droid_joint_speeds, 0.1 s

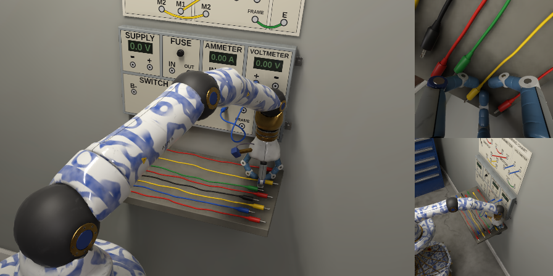R joints 15 68 -10 48 11 65 -33, 663 -200 819, 1 1 -100, 98 18 1, 19, tips 0 -18 132, 15 8 132, -15 9 132. Torso joints 520. Base. Camera -290 -312 1456, 85 25 -47, 30 -95 5

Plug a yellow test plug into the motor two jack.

[0.00, 0.00, 0.00, 0.00, 0.00, 0.00, 0.00, 0.84, 0.000, 0.000, 0.000, 0.000, 0.000, 0.000, 0.000, 0.000, 0.000, 0.000, 0.000, 0.000, 0.00]
